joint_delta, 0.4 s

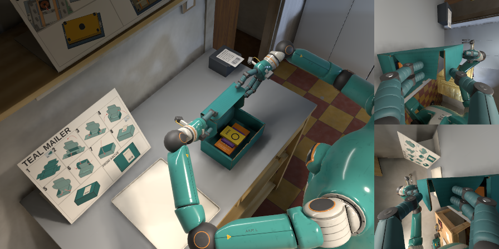R joints 53 50 -15 99 -76 65 -40, 537 -99 1045, 22 89 -40, -9 -39 -92, 56, tips 0 -37 145, 12 38 146, -12 35 146. L joints 66 60 -34 92 -59 64 -59, 531 98 1042, 6 -87 -49, -9 -49 86, 50, tips 0 34 146, 12 -34 147, -12 -32 147. Torso joints 456. Base. Camera 107 712 2008, 40 -45 -80, -76 -65 -1

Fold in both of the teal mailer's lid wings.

R573542427535403500743516t500491500i500509500m500515500 L500497498499500500499497t500500500i500506499m500500500 B500500500
